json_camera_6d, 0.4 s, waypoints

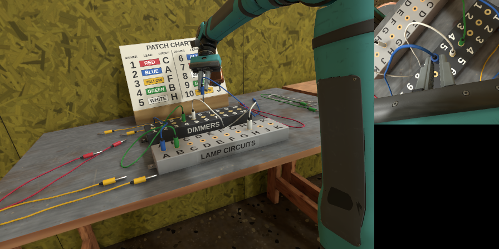R 59 -137 753, -12 97 -22, -93 -3 37, 12. Camera 312, -11 -92 -36
{"arm": {"position": [0.059, -0.137, 0.753], "rotation": [-0.354, -0.248, -0.902, -0.928, -0.028, 0.372], "gripper": 0.012}}

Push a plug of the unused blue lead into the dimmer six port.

{"arm": {"position": [0.060, -0.089, 0.774], "rotation": [-0.366, -0.306, -0.879, -0.916, -0.047, 0.398], "gripper": 0.000}}
